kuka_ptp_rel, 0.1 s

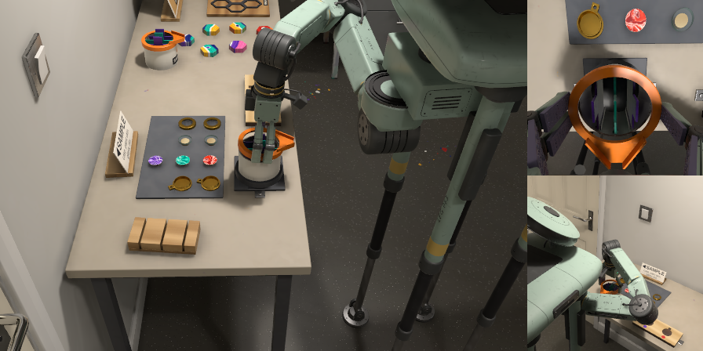R joints 91 103 -59 141 -61 96 -117, 492 -71 98, 9 -1 -100, -12 -99 0, 104. Torso joints 595. Base. Camera 645 861 886, -12 -72 -69, -99 15 2

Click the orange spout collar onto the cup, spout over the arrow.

PTP_REL {A1 0.01, A2 -0.12, A3 -0.26, A4 0.19, A5 -0.26, A6 -0.13, A7 0.07}
GRIP(95.3)
